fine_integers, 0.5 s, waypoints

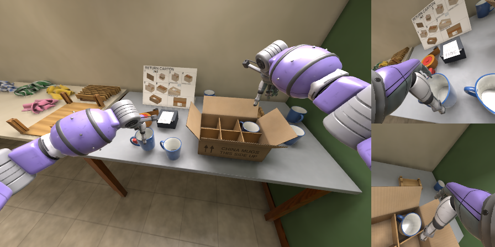R 710 -278 1044, -4 -3 -100, 67 -74 0, 67, tips 15 -9 124, 15 103 125, 6 44 74, -10 40 66. L 548 263 912, 0 -1 -100, -91 -40 0, 56, tips 15 3 126, 16 -92 126, 6 -45 63, -10 -43 56. Base. Head 7 41. Camera 163 11 1340, 75 10 -66, 13 -99 0
71008,-27819,104360,29124,11307,-840,6737,1517,-904,12397,1534,10283,12470,633,4384,7419,-998,4024,6570,54753,26259,91186,26263,-17116,41,5626,1525,288,12550,1561,-9182,12626,634,-4493,6287,-989,-4265,5571,0,0,0,1307,7198

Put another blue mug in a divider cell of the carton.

70992,-27830,104354,29125,11307,-839,6679,1522,-933,12428,1526,10320,12421,635,4400,7365,-1023,4023,6516,55217,23942,105080,25566,-18170,89,4116,1613,-3435,12542,1793,-5477,12303,637,-4508,6262,-987,-4282,5547,-5,7,0,1311,7199
